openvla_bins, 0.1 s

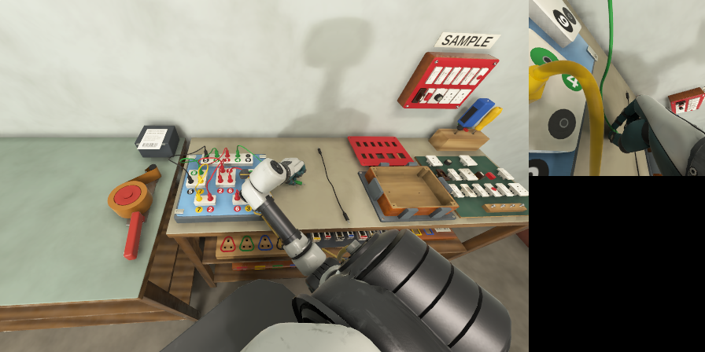R 107 15 725, 41 54 73, 29 -84 46, 0, tips 15 37 124, 16 56 126, 7 44 71, -10 40 63, -21 39 58. Base. Head -38 46. Camera 578, 5 -64 -77

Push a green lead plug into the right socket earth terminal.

128 126 126 128 128 128 0 127 129 128 128 128 128 128 128 128 128 129 127 128 128 128 128 128 128 128 128
